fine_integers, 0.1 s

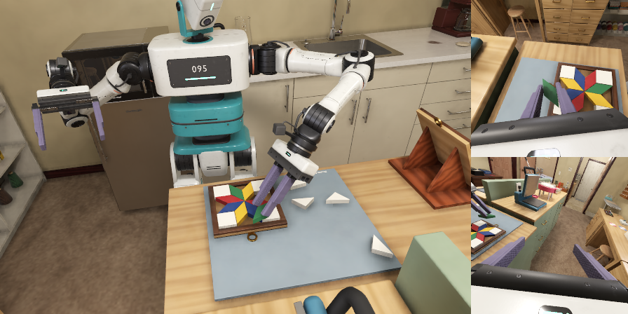R 433 -322 270, 84 31 -44, 40 -91 11, 128. L 560 154 105, 27 -56 -79, -91 -43 -1, 34. Base. Camera 1144 90 669, -82 1 -57, 5 100 -6
43283,-32170,26954,-24910,-6068,-15910,12800,55960,15431,10485,22617,-14395,7877,3367,0,0,0

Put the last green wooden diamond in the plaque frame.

43287,-32182,26946,-24924,-6063,-15910,12800,52418,16100,10411,21081,-15983,7248,2782,-20,-3,-1
